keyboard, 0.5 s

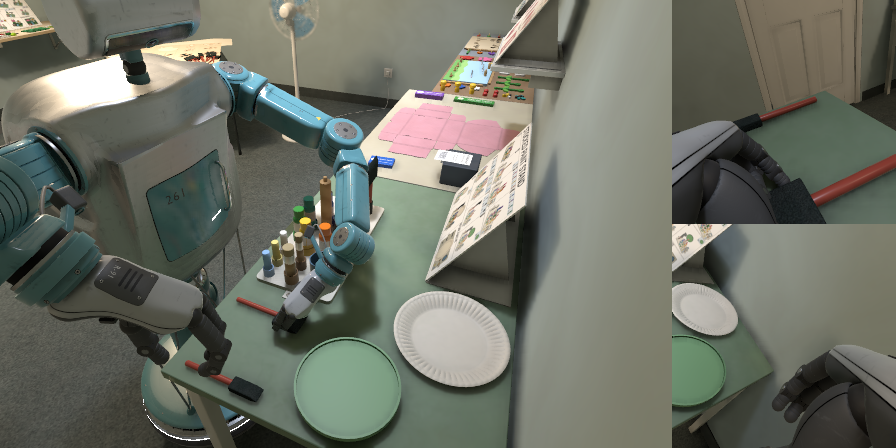R -163 346 229, 0 100 0, 100 0 -7, 36, tips 15 21 124, 22 72 125, 4 72 125. L -116 643 518, -43 87 21, 45 0 89, 31, tips 15 -13 125, 15 -76 126, 6 -44 74. Base. Camera 1419, -1 61 79, 100 1 0

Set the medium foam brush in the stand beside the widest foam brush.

L> r9 x17 thumb 1 -12 -2 index 2 12 -2 middle 0 0 -5
